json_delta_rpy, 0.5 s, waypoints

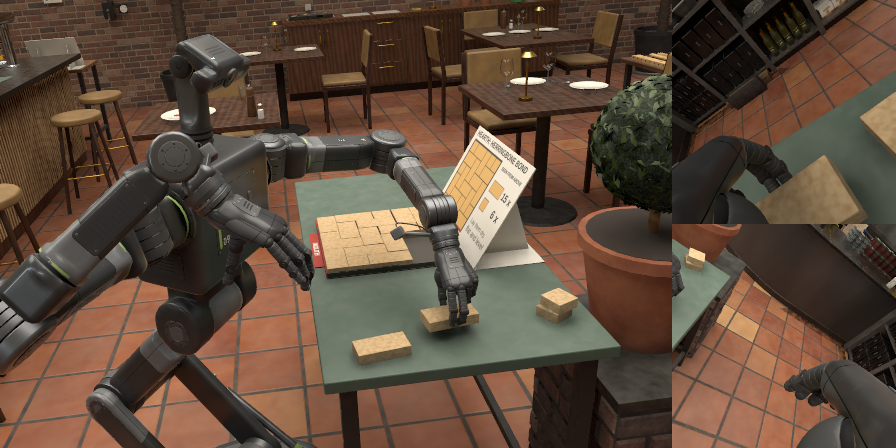R 333 -291 349, 0 1 -100, 94 35 0, 96, tips 15 -12 123, 21 106 124, 4 106 125, -13 107 122, -28 104 102. L 494 156 49, 0 0 -100, -62 79 0, 51, tips 15 -13 124, 24 -79 125, 7 -79 125, -10 -40 59, -21 -40 53. Base. Camera 784 -969 783, -40 82 -41, 91 41 -7

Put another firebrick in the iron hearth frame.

{"right": {"position": {"x": -0.9, "y": 0.4, "z": 0.3}, "rotation": {"roll": 0.0, "pitch": -0.1, "yaw": 0.0}}, "left": {"position": {"x": -59.0, "y": 130.1, "z": 38.3}, "rotation": {"roll": 0.1, "pitch": -0.7, "yaw": 0.6}, "grip": 0.38, "thumb": {"thumb_x": 2.6, "thumb_y": -30.5, "thumb_z": -6.9}, "index": {"index_x": -1.2, "index_y": 16.8, "index_z": -2.9}, "middle": {"middle_x": -0.7, "middle_y": 15.7, "middle_z": -4.0}, "ring": {"ring_x": -0.1, "ring_y": -0.5, "ring_z": -1.2}, "little": {"little_x": 0.1, "little_y": -0.7, "little_z": -1.1}}, "base": {"forward": 0.1, "left": 0.0, "turn_left": 0.0}}
